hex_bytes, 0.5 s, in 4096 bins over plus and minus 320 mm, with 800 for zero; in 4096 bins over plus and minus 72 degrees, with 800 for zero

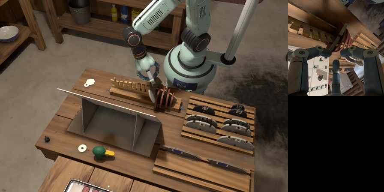R 57 864 812, 38 92 -12, 88 -40 -26, 24, tips 0 -20 132, 17 10 133, -17 10 133. Base. Camera 1882, 1 77 63, 100 -2 0

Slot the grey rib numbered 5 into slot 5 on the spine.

7FF7CD841713802801D41800800800800800800800800800800800800
